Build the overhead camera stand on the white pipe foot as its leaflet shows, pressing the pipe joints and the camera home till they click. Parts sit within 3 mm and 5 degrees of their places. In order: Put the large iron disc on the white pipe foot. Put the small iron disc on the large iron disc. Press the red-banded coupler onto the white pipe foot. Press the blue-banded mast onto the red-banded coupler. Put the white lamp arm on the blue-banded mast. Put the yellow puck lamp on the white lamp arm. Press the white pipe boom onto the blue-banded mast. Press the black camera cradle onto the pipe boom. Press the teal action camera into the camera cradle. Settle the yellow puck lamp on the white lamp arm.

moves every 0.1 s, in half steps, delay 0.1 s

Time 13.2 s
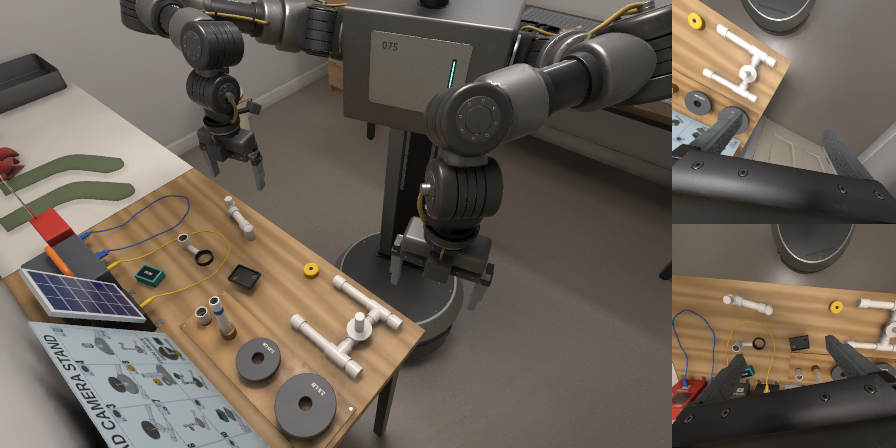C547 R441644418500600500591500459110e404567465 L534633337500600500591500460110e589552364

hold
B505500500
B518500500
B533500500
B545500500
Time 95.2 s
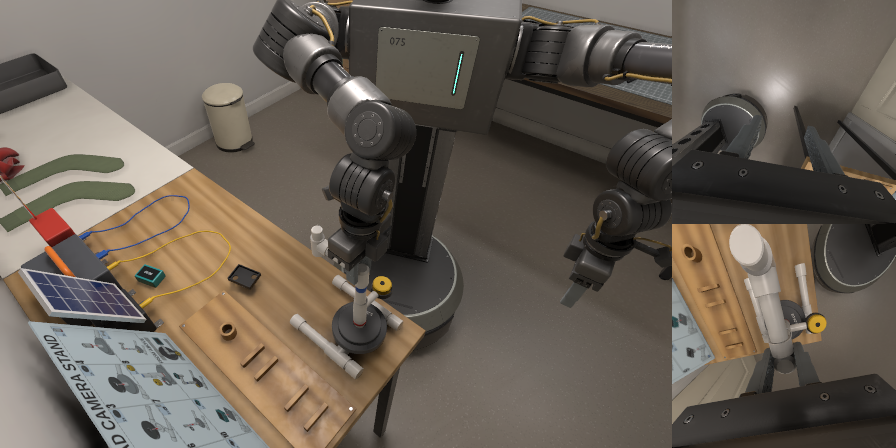C547 R507649357499600499567501575027e480566412 L608663356500600500441500419060e658570382

R500510500e502498500
R500502500e504492503
R502494500
R502492500
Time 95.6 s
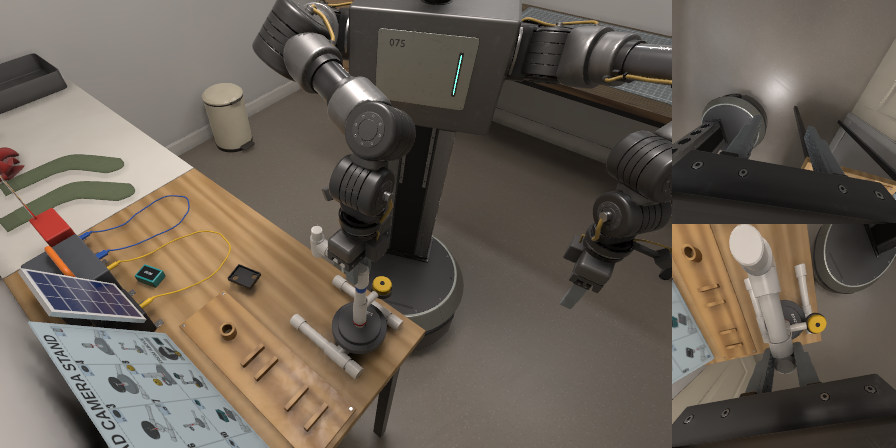C547 R507649357499600500566500575027e480565413 L608663355500600500441500419060e658570382

hold
hold
R502492502500500500515
hold
hold
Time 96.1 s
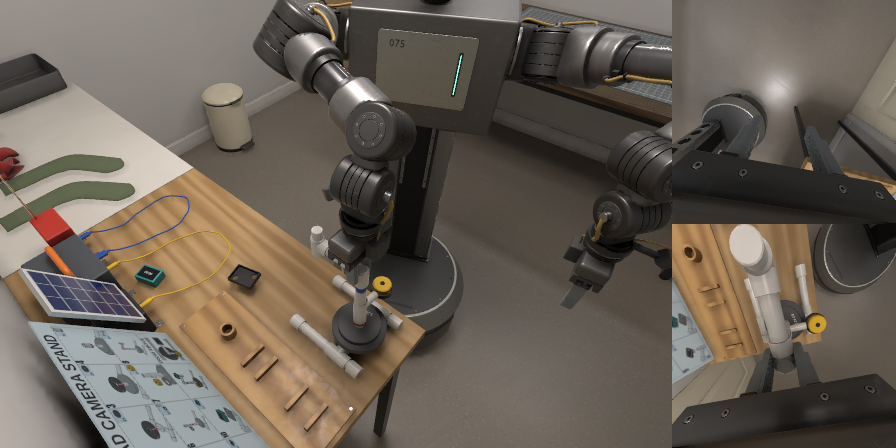C547 R507649357499600500567500575032e481564413 L608663355500600500441500419060e658570382

hold
hold
hold
hold
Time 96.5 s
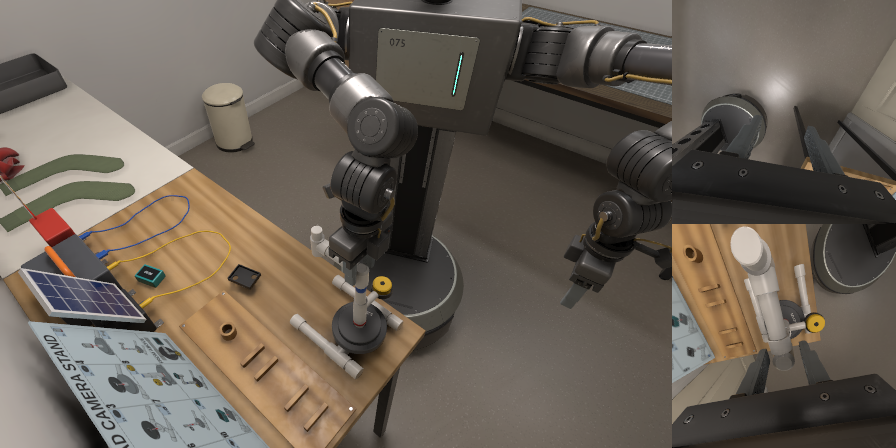C547 R507648357499600500566500575042e481564413 L608663355500600500441500419060e658570382

R500490502
R500476502
R498454500
R498436500
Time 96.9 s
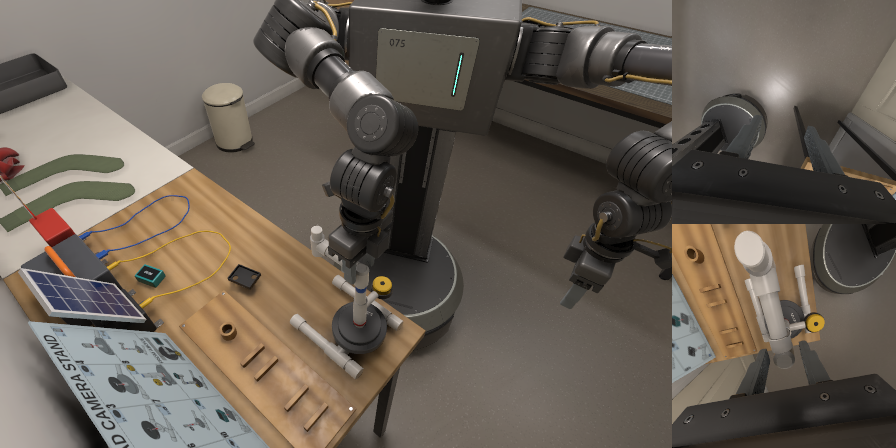C547 R507645357499600500566500575042e482562414 L608663355500600500441500419060e658570382

R492424498
R482426499500498500528
R467448494500496500500
R449480490500494500500
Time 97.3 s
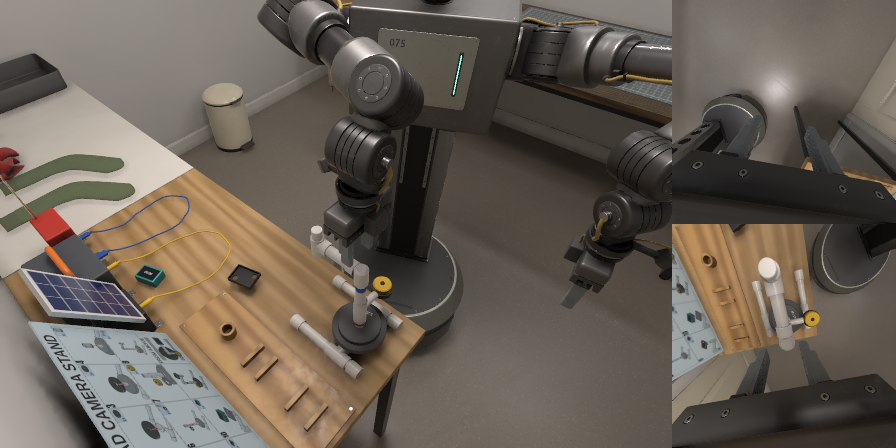C547 R504630357500600500566500575042e484554417 L608663355500600500441500419060e658570382

R429522486500494500500
R414556483500492500500
R403580483500492500500
R401588485500490500500
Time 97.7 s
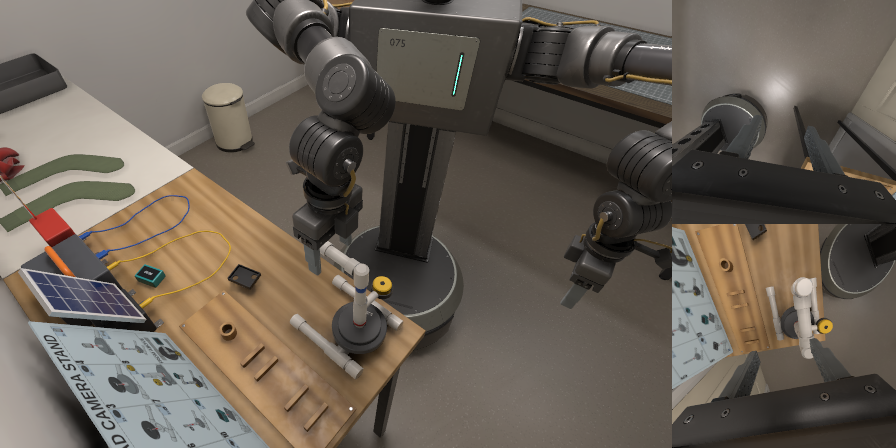C547 R489636354500600500562500579070e475560415 L608663355500600500441500419060e658570382

R403590497500490500500
R408588513498490500500
R414584534498492500500
R419580551500492500500
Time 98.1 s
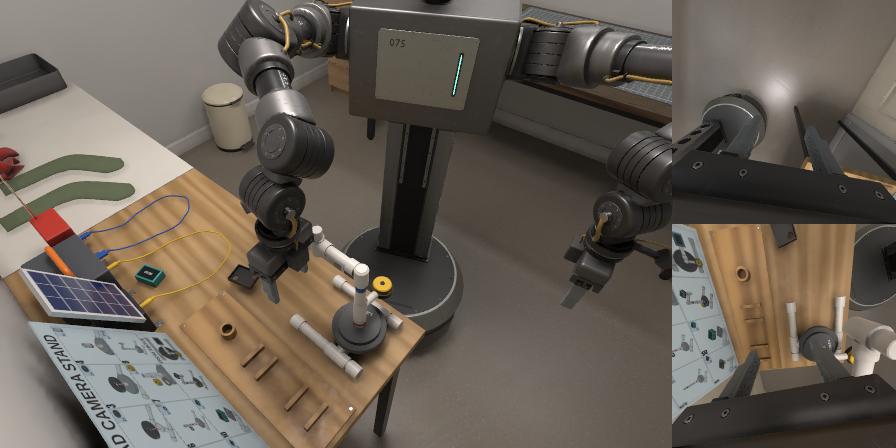C547 R470654354500600500556500583070e458570416 L608663355500600500441500419060e658570382

R425578571500490500500e386540539
R428576586500490500500
R429576592500490500500
R433576593500490500500
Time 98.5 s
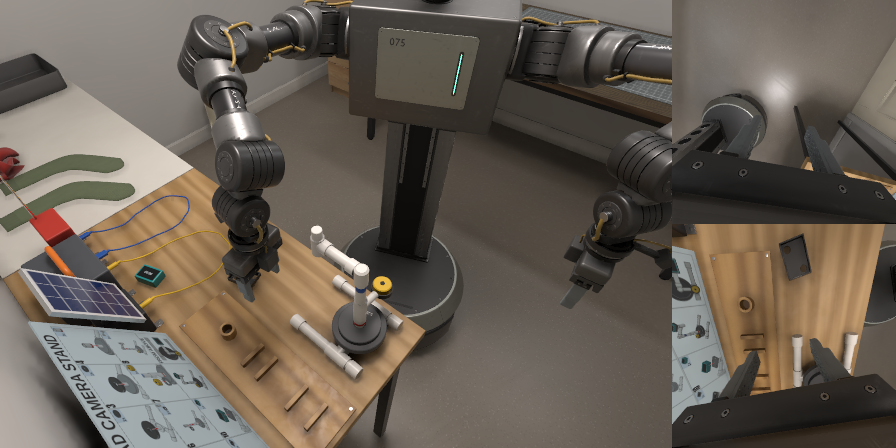C547 R455671369500600500551500586070e436577425 L608663355500600500441500419060e658570382

R438574588500492500500
R444572579500492500500e426550557
R455564565e442550548
R464552548500496500500
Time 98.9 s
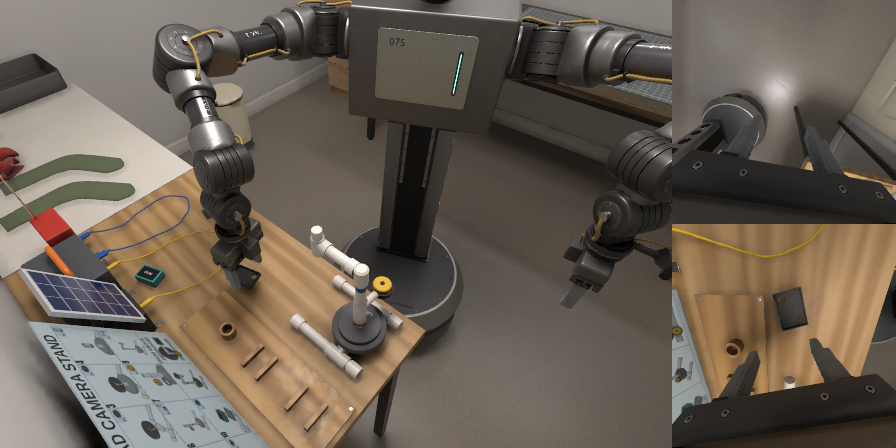C547 R442686386500600500545500589070e421587437 L608663355500600500441500419060e658570382

R478534528
R488524518500498500500
hold
hold
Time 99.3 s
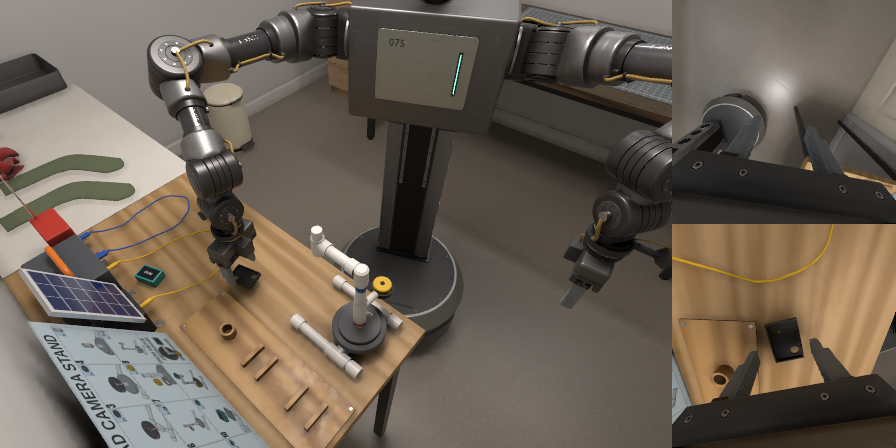C547 R438693392500600500544500590070e418590440 L608663355500600500441500419060e658570382

R500500500
hold
R500500500
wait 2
R500506500
R500514500
R500528502502500500500
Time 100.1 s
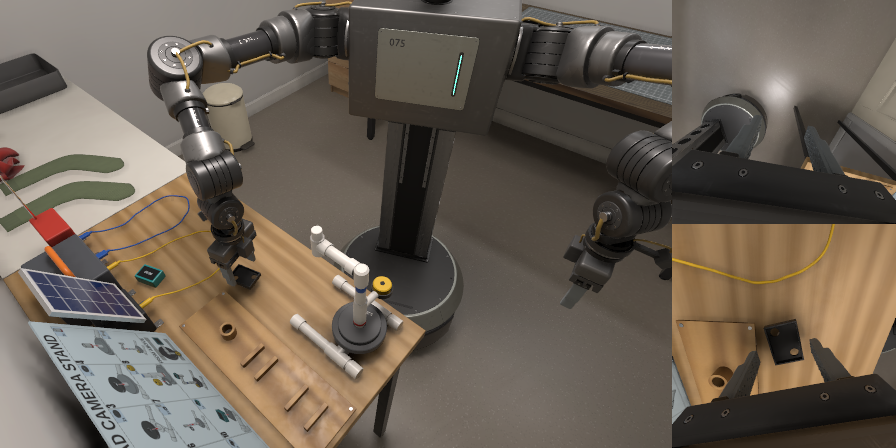C547 R438694392500600499544500590070e418591439 L608663355500600500441500419060e658570382

R502536502
R502534502
R500524500
R500510500
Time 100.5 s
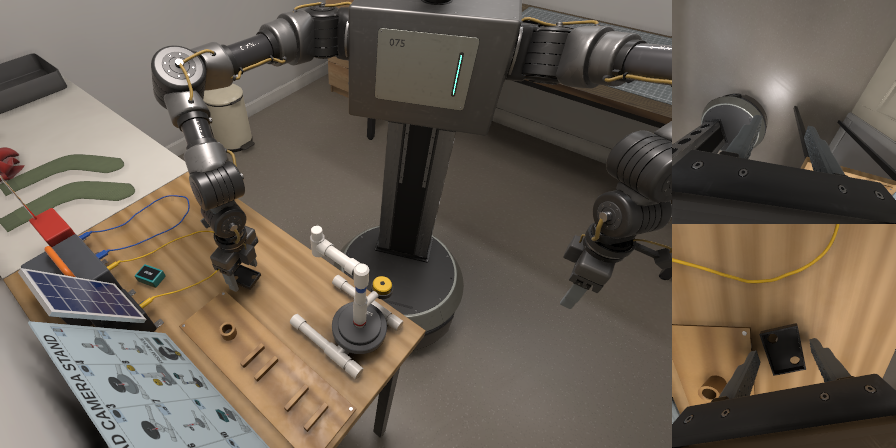C547 R438700392500600501544499590070e419595438 L608663355500600500441500419060e658570382

hold
hold
R500500500500500498460
R500500500500500498460
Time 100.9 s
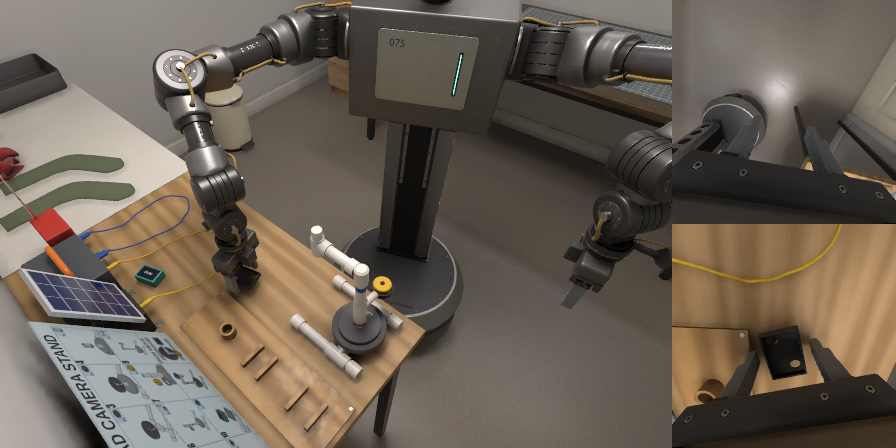C547 R438701392500600500544500590070e419596438 L608663355500600500441500419060e658570382

R500500500500500500460
R500500500500500500460
R500500500500500500460
R500500502500500500490
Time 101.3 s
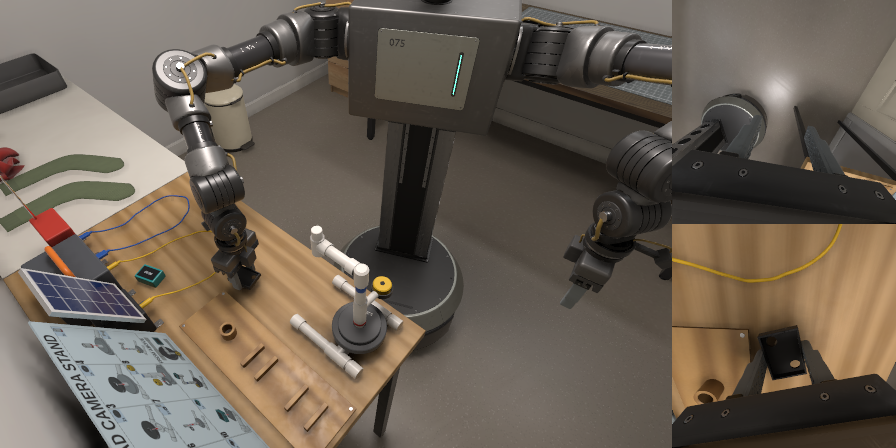C547 R438701392501600501544499590047e419596438 L608663355500600500441500419060e658570382

R500500502500500500490
R500500500500500500490
hold
hold
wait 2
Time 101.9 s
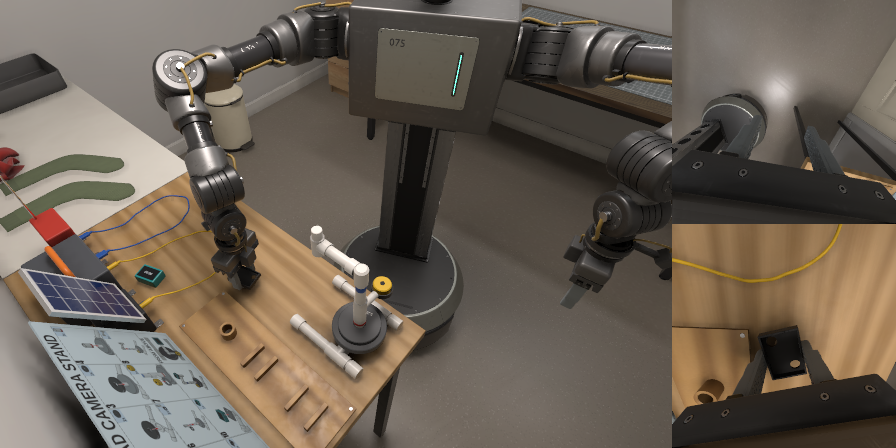C547 R438701392501600500544499590047e419596438 L608663355500600500441500419060e658570382

hold
R500492500
R500482500
R504466499
R511450498e502462500
R518432493500504500500
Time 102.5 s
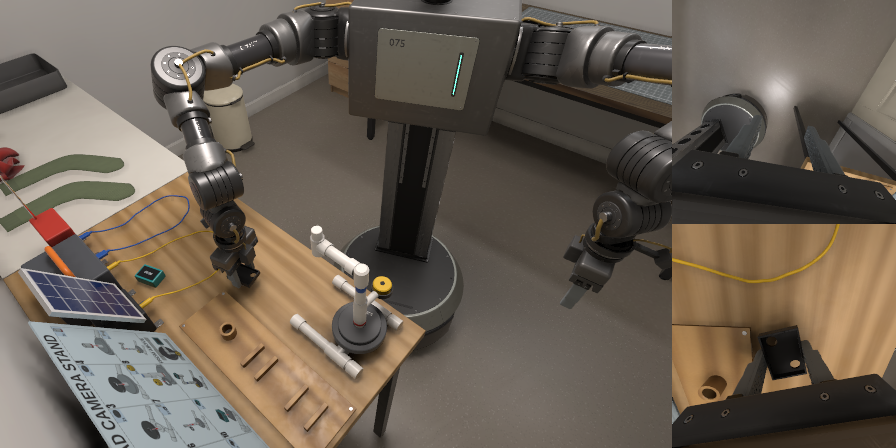C547 R439696392501600500544500590047e418591439 L608663355500600500441500419060e658570382

R526420491500506500500
R537412487500506500500
R546408484502506500500
R550408481502508500500
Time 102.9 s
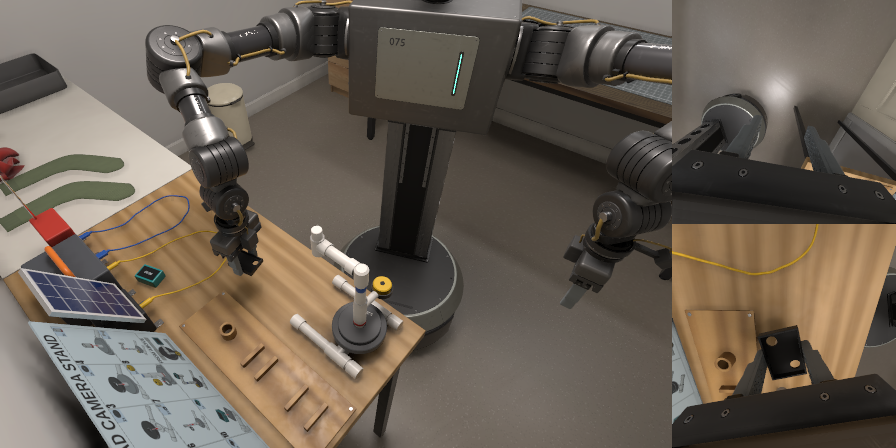C547 R445680390500600500547500588047e420581438 L608663355500600500441500419060e658570382

R553408480500510500500e534440484
R553410480500510500500
R553410480500510500500
R553410480502510500500e545436486
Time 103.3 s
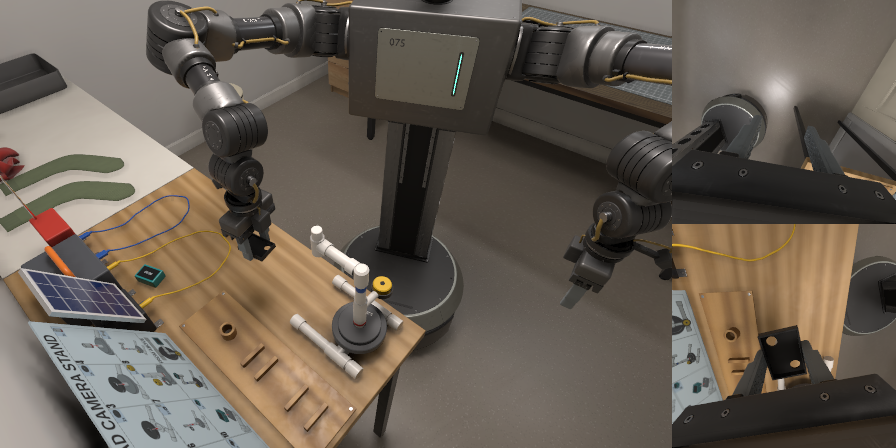C547 R455661386500600500553500585047e427569435 L608663355500600500441500419060e658570382

R554410482502510500500e553428488
R555410480500510500500e554428492
R555412480500510500500e560428495
R559418479500510500500e564436494
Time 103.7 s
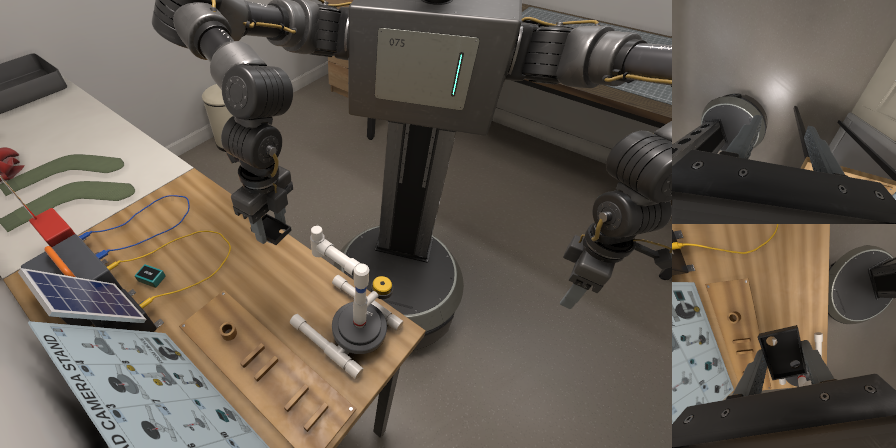C547 R468640381500600500560500580047e439554433 L608663355500600500441500419060e658570382

R563426478500510500500e565450488
R566444476500508500500e564464486
R561464477500508500500e564468486
R553482480500506500500e554480486
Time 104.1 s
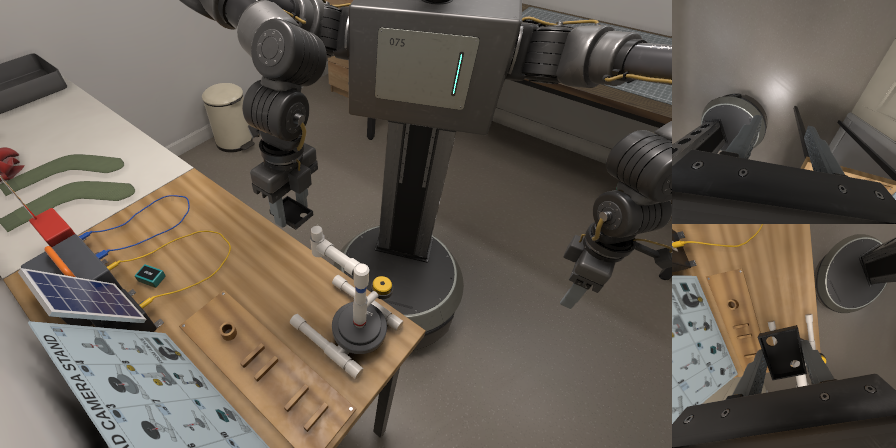C547 R479629377500600500564500577047e452546431 L608663355500600500441500419060e658570382

R542494484500504498500e538494485
R526504491500502498500
R511508496
R504506499
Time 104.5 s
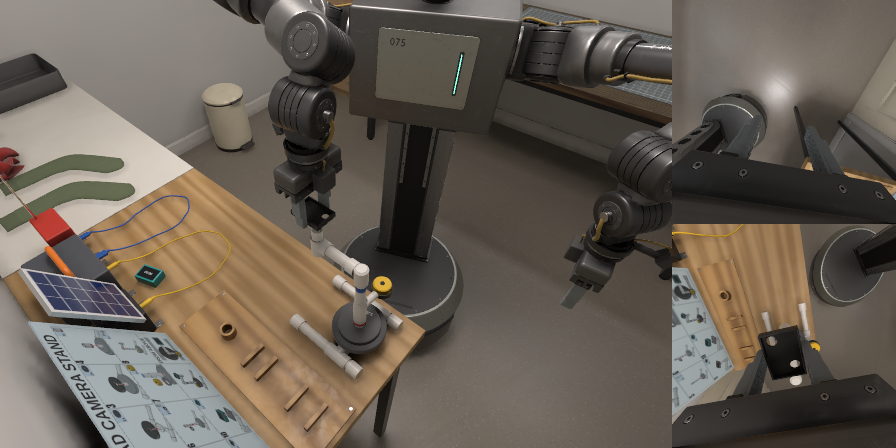C547 R487628374500600501566499575047e458545428 L608663355500600500441500419060e658570382

hold
hold
hold
hold
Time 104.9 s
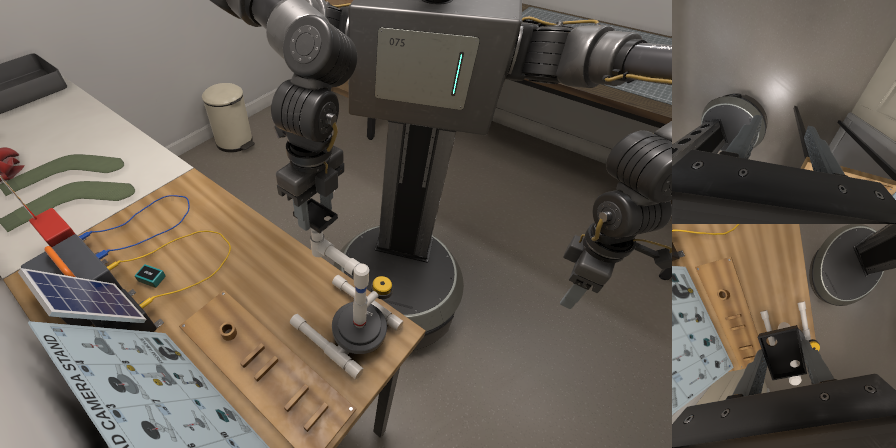C547 R487629374500600501566499575047e458546428 L608663355500600500441500419060e658570382

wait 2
R500502500
R500506502498502500500
R500510502
R499512504
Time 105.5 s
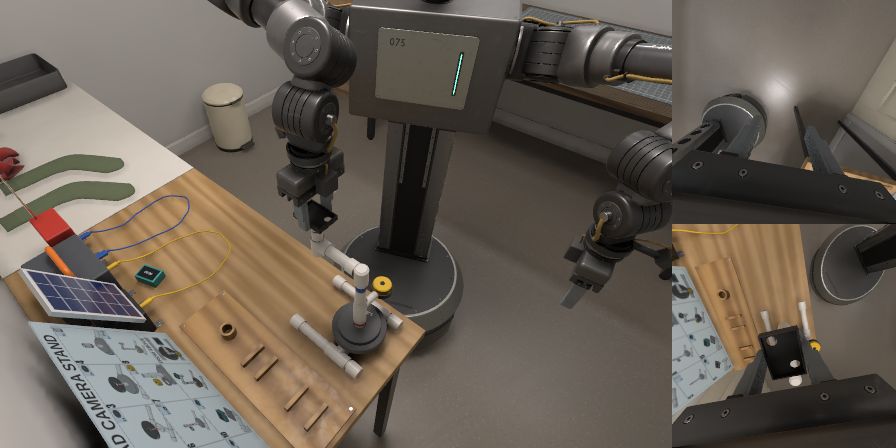C547 R487630374500600500567500574047e456546428 L608663355500600500441500419060e658570382

R500514502
R500514500
R500514500
R500514500
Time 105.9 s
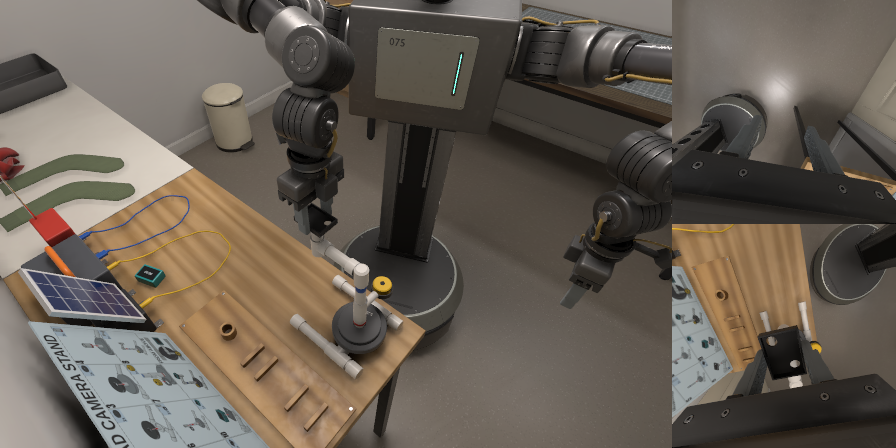C547 R487633374500600500567500574047e456548427 L608663355500600500441500419060e658570382

R500512500
R500510500
hold
hold
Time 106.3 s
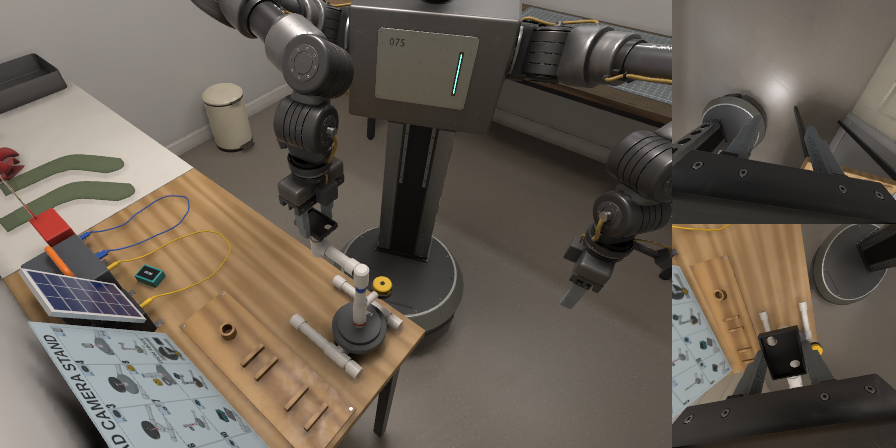C547 R487635374500600500567500574047e455549426 L608663355500600500441500419060e658570382

hold
R500502502
R500506502
R500514500
R500516500
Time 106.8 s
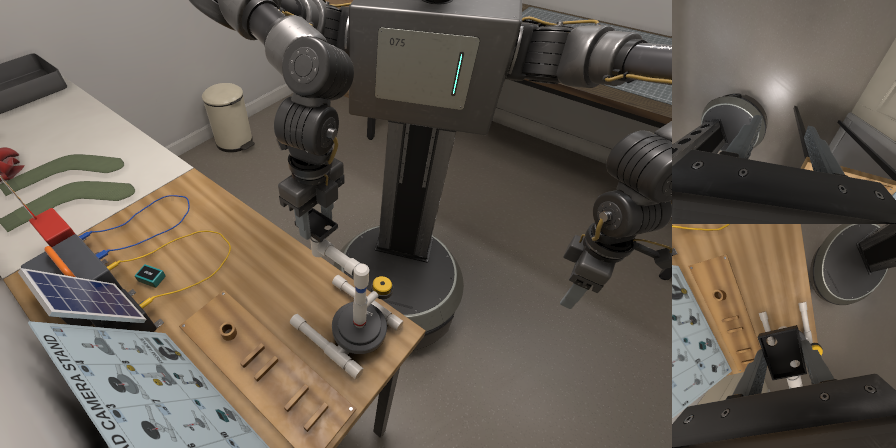C547 R487636374500600500567500574047e455550426 L608663355500600500441500419060e658570382

R500518500
R500524500
R500528498
R501530496
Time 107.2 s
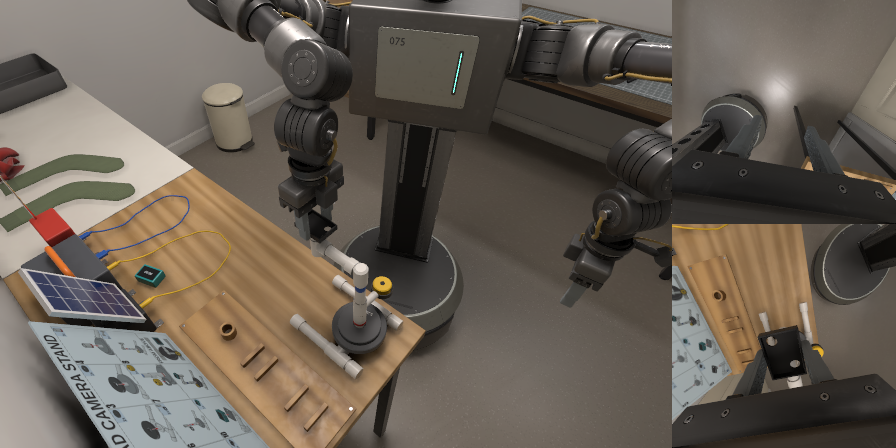C547 R487637375500600499567500574047e454551426 L608663356500600500441500419060e658570382

hold
hold
R503524494
R503518494
R503510494
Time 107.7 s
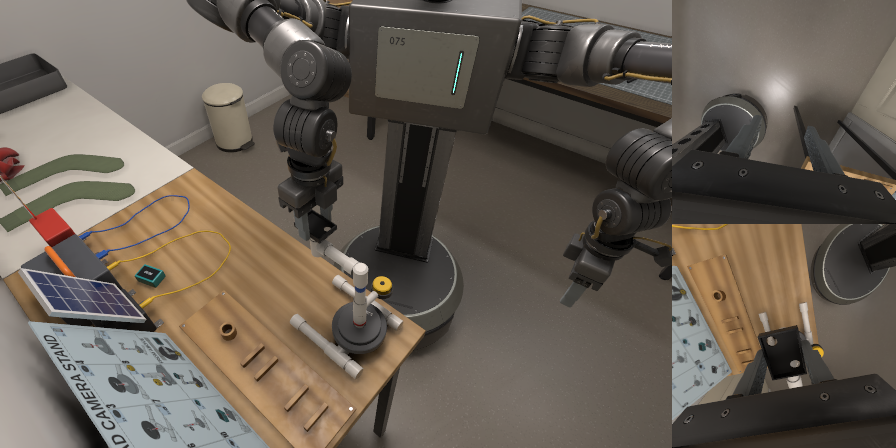C547 R487637375500600499567500574047e454551426 L608663356500600500441500419060e658570382

R501502496
R500496498
R500494498
hold
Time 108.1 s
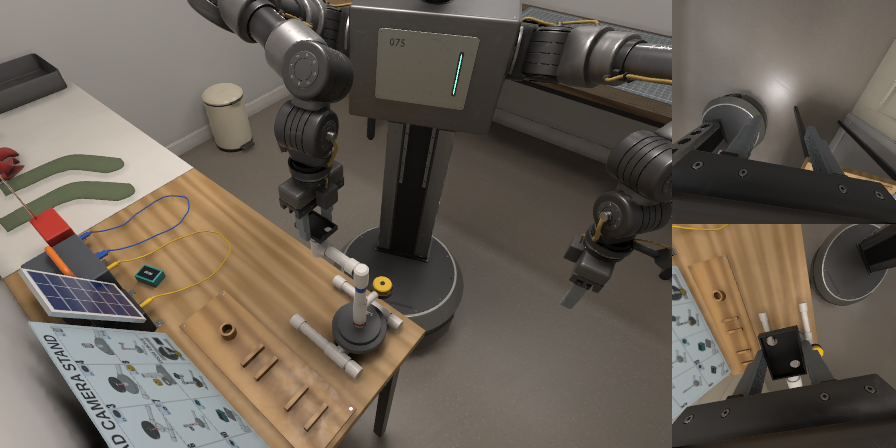C547 R487636374500600501567500574047e455550426 L608663355500600500441500419060e658570382

R502494500
hold
hold
hold
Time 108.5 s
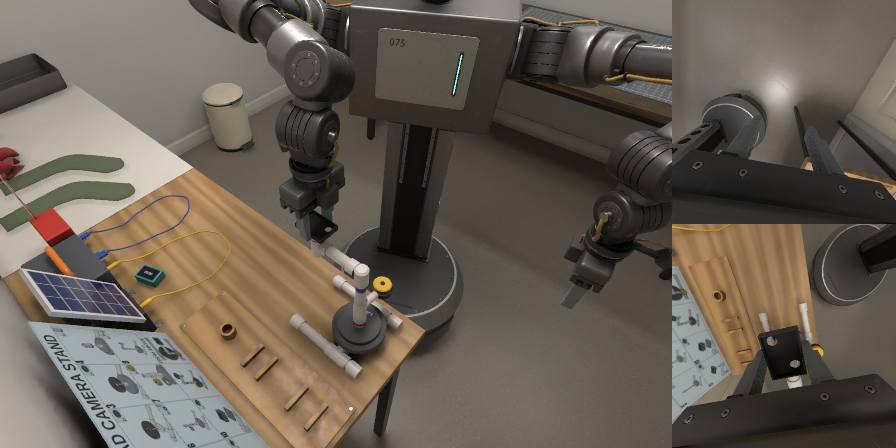C547 R487636374500600501567500574047e455550426 L608663355500600500441500419060e658570382

R500494500498502500515
hold
hold
R498496502
R500500502498500498500
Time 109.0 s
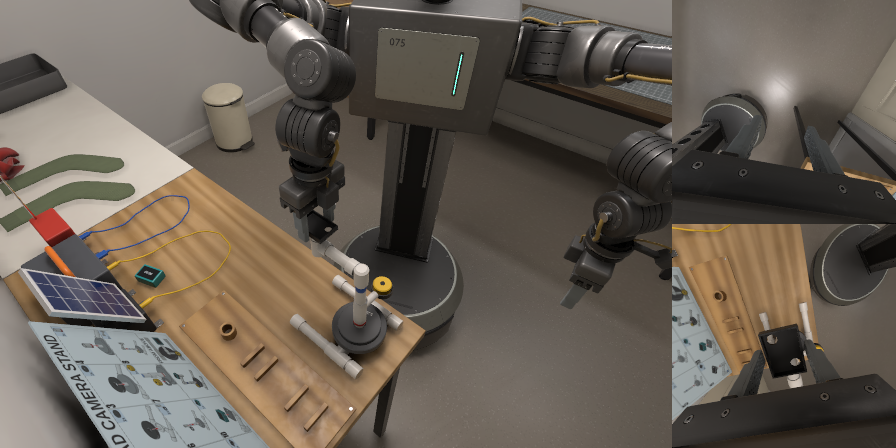C547 R487635374500600500567500574062e455550426 L608663355500600500441500419060e658570382

R500502500
hold
hold
hold
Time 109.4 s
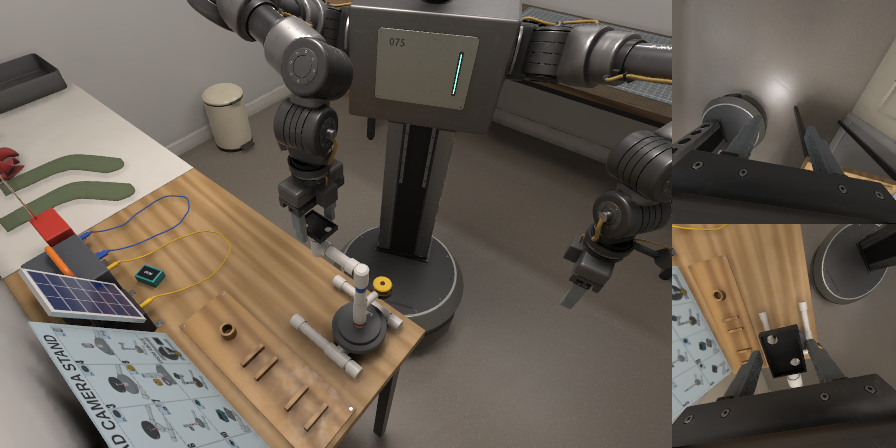C547 R487636374501600500567500574062e455550426 L608663355500600500441500419060e658570382

R500490502
R498480502
R494466501
R485460503500498500500e502472519
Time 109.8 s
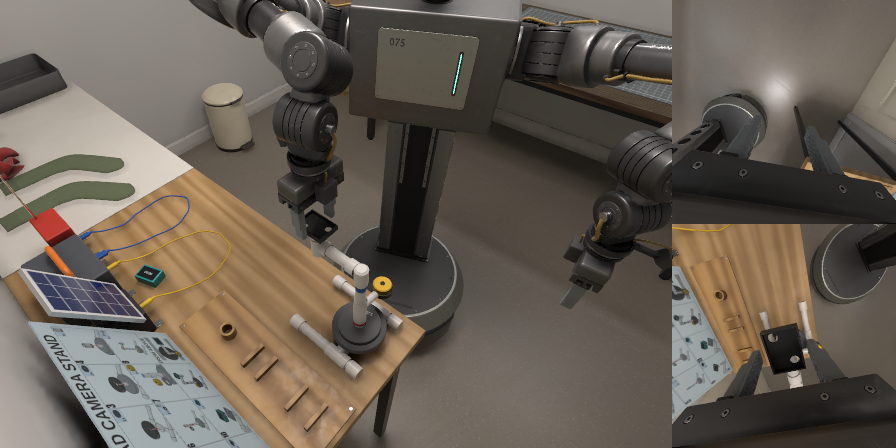C547 R487631374501600500567500574062e455548427 L608663355500600500441500419060e658570382

R468464508500496502500
R449474511500496500500
R426498514500494500500
R407522519500492500500
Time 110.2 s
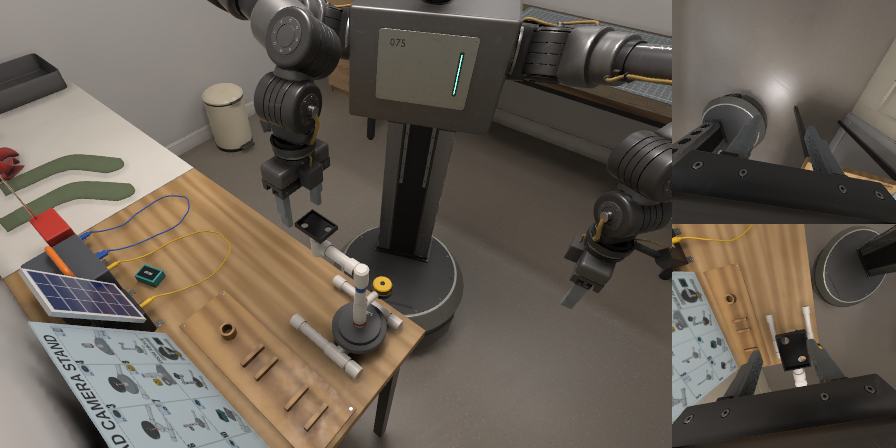C547 R477627376501600499565500576062e450545433 L609663355500600500441500419060e658570382

R394546522502490500500
R390558521500490500500e432528527
R388566521500490502500
R388568523500490502500e430550525
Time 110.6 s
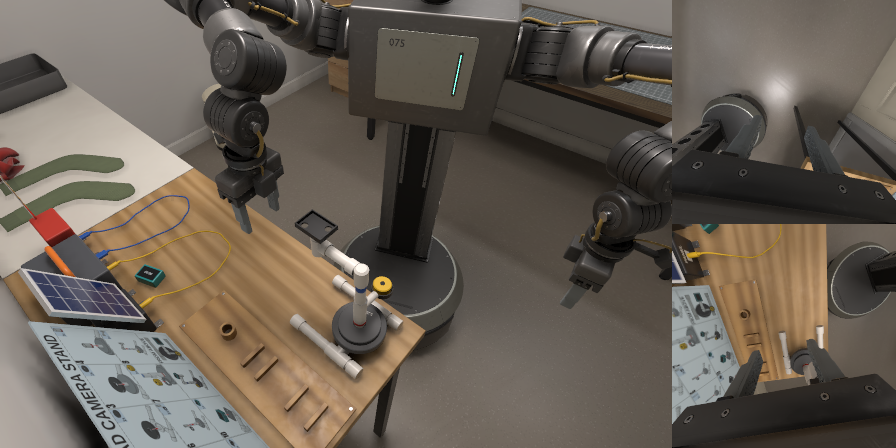C547 R455638381500600500559500580062e436550438 L608663355500600500441500419060e658570382

R390570521500490500500e430560523
R390572521500490500500e434564524
R392572522500490500500e442562523
R392574522500490502500e446566524
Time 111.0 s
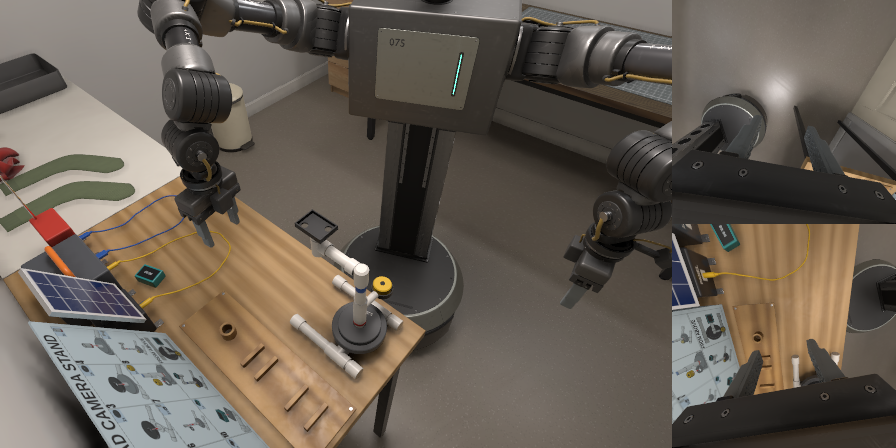C547 R433653385501600500553499585062e422563443 L608663355500600500441500419060e658570382

R392572522500490502500e455564522
R394572520500490502500e459568523
R392572522500490502500e466566518
R392572522500490502500e473566513
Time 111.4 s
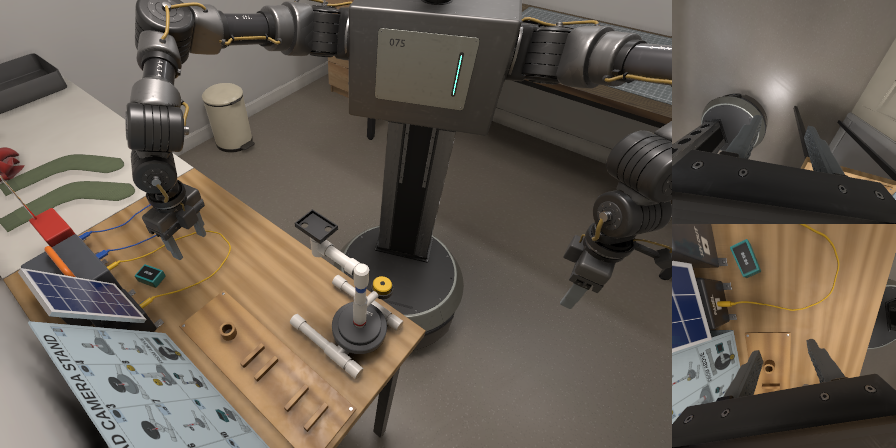C547 R411668389500600500547500588062e414577447 L608663355500600500441500419060e658570382

R392572520500490500500e483566505
R394572520500490500500e488572500
R401570517498492502500e497568493
R411570515498492502500e505572483
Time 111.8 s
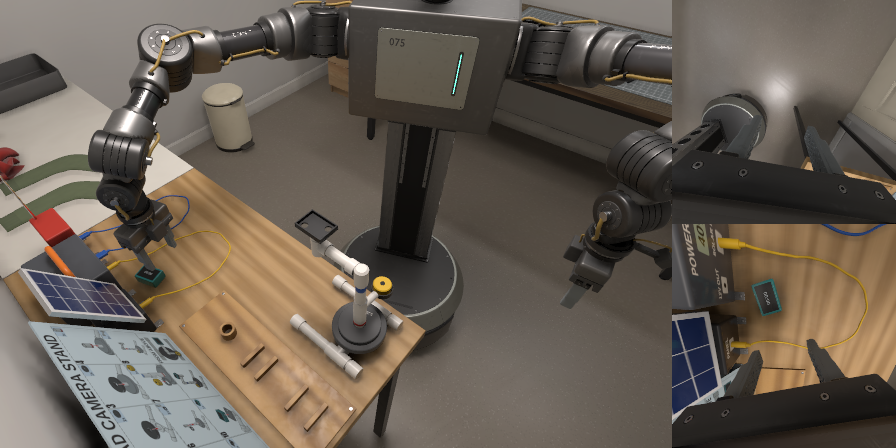C547 R389682394501600500541500591062e412591447 L608663355500600500441500419060e658570382

R428560513500494502500
R447550508500496502500
R469532502
R484522501500498502500
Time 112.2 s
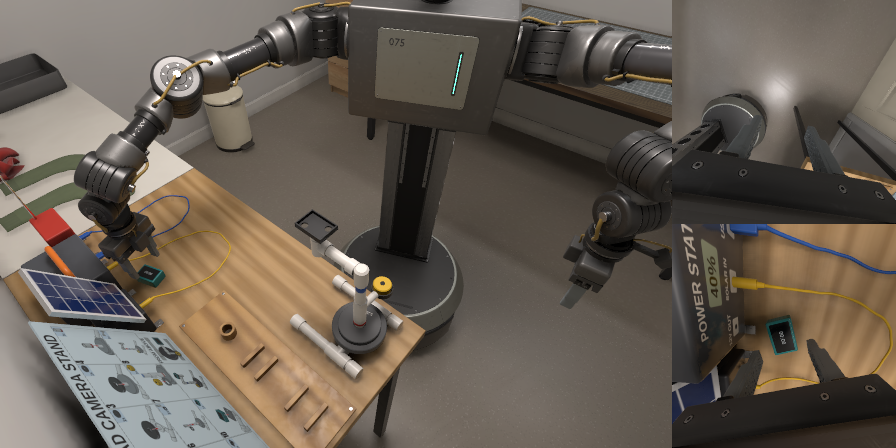C547 R377693396500600500538500593062e415602442 L608663355500600500441500419060e658570382

hold
hold
R500500498
hold
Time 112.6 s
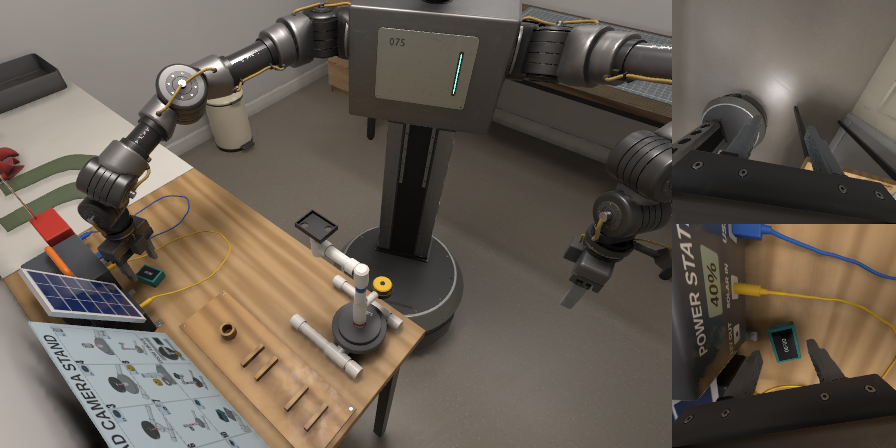C547 R376694396500600500537500593062e416604441 L608663355500600500441500419060e658570382

hold
hold
R502506500
R502516500498500498500
R504530501
